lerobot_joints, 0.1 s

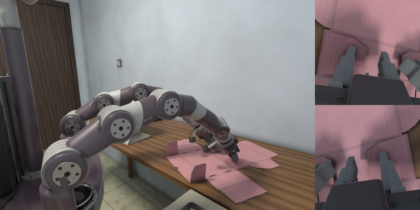R joints -8 58 6 59 34 22 -15, 718 -53 34, 56 29 -77, 2 -94 -34, 38. L joints -8 59 5 61 32 20 -12, 717 49 35, 57 -27 -77, 1 -94 34, 41. Torso joints 586. Base. Camera 135 -680 446, 33 92 -20, 94 -35 -3
{"right_j1.pos": -7.7, "right_j2.pos": 58.4, "right_j3.pos": 6.5, "right_j4.pos": 59.0, "right_j5.pos": 34.0, "right_j6.pos": 21.9, "right_j7.pos": -15.2, "right_grip.pos": 41, "left_j1.pos": -8.5, "left_j2.pos": 58.5, "left_j3.pos": 5.3, "left_j4.pos": 60.6, "left_j5.pos": 32.0, "left_j6.pos": 20.3, "left_j7.pos": -11.5, "left_grip.pos": 43, "t1.pos": 586.5, "forward.pos": 0.0, "left.pos": 0.0, "turn_left.pos": 0.0}

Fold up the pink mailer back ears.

{"right_j1.pos": -6.5, "right_j2.pos": 55.2, "right_j3.pos": 4.7, "right_j4.pos": 60.9, "right_j5.pos": 28.4, "right_j6.pos": 25.5, "right_j7.pos": -10.9, "right_grip.pos": 61, "left_j1.pos": -7.4, "left_j2.pos": 55.6, "left_j3.pos": 3.4, "left_j4.pos": 62.3, "left_j5.pos": 25.8, "left_j6.pos": 24.2, "left_j7.pos": -6.6, "left_grip.pos": 61, "t1.pos": 585.1, "forward.pos": 0.1, "left.pos": 0.1, "turn_left.pos": 0.0}
